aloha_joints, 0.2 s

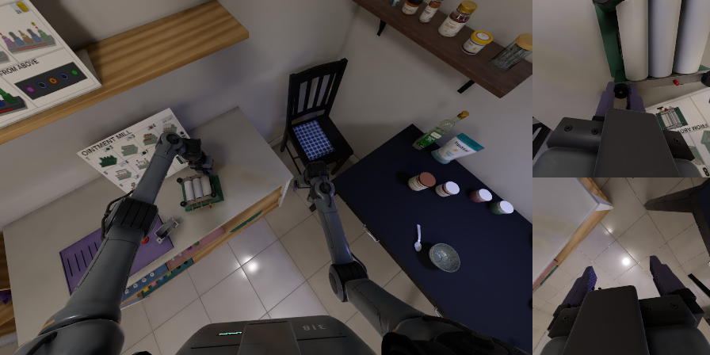R joints 6 -1 -5 86 0 -92 5, 469 -208 97, 0 0 -100, 0 -100 0, 94. L joints 49 18 -39 38 -71 -48 -103, 581 265 111, 0 0 -100, 10 100 0, 25. Torso joints 613. Base. Camera 216 -3 921, 36 -2 -93, -6 -100 0
[0.847, 0.319, -0.677, 0.659, -1.237, -0.840, -1.800, 0.26, 0.109, -0.010, -0.088, 1.502, -0.004, -1.611, 0.093, 1.00, 0.613, 0.000, 0.000, 0.000]

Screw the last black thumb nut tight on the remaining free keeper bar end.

[0.846, 0.322, -0.681, 0.664, -1.240, -0.836, -1.812, 0.37, 0.108, -0.010, -0.087, 1.503, -0.004, -1.612, 0.092, 1.00, 0.613, 0.000, 0.000, 0.000]
